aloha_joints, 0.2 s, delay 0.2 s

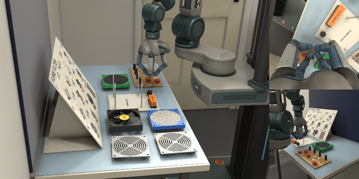R joints 42 -79 -10 143 0 47 48, 363 22 93, 0 0 -100, 98 -20 0, 13, tips 0 -19 153, 14 0 151, 0 14 152, -14 0 151. Torso joints 548. Base. Camera 564 1417 696, -8 -90 -44, -100 9 1
[0.737, -1.375, -0.180, 2.496, 0.000, 0.822, 0.844, 0.08, 0.000, -0.019, 0.153, 0.014, 0.000, 0.151, 0.000, 0.014, 0.152, -0.014, 0.000, 0.151, 0.548, 0.000, 0.000, 0.000]

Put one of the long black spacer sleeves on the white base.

[1.049, -1.426, 0.026, 2.318, 0.001, 0.797, -0.217, 0.04, 0.000, -0.019, 0.155, 0.015, 0.000, 0.154, 0.000, 0.014, 0.153, -0.015, 0.000, 0.153, 0.549, 0.000, 0.000, 0.000]
